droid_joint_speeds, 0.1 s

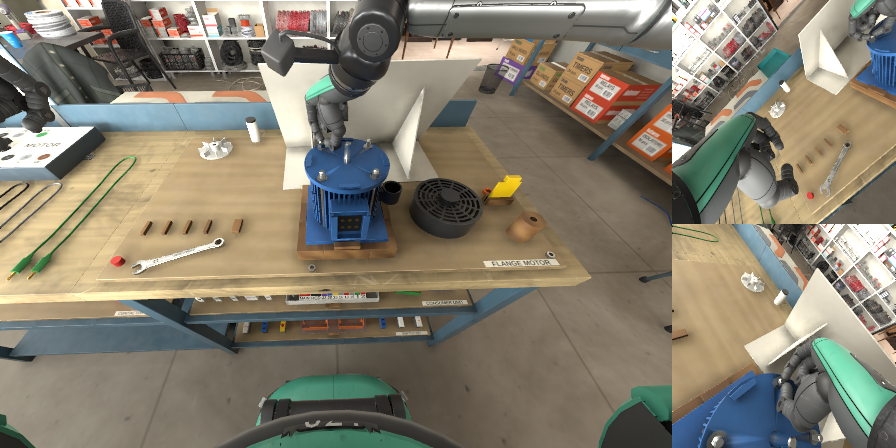R joints 121 33 -100 105 81 -62 51, 519 3 176, -2 0 -100, 89 45 -1, 0, tips 13 37 105, 19 52 106, 7 44 67, -10 40 60, -21 40 54. L joints 121 96 -73 129 98 -88 25, 376 325 276, 0 0 -100, -98 18 0, 11, tips 18 -28 107, 17 -66 107, 6 -43 74, -10 -40 66, -21 -39 60. Torso joints 227. Base. Head -2 43. Camera 145 -5 411, 63 -2 -78, -3 -100 0

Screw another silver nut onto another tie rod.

[0.25, -0.66, -0.20, -0.25, -0.05, -1.06, 2.09, 1.00, 0.008, 0.003, -0.010, 0.000, 0.000, 0.000, 0.000, 0.001, -0.019, 0.001, 0.009, -0.017, -0.003, 0.008, -0.013, -0.01, 0.02, -0.01, 0.00, 0.00, 0.02, -0.02, 0.88, 0.000, 0.000, 0.000, 0.000, 0.000, 0.000, 0.000, 0.000, 0.000, 0.000, 0.000, 0.000, 0.000, 0.000, 0.000, 0.003, 0.000, 0.000, 0.00, 0.00, 0.00]
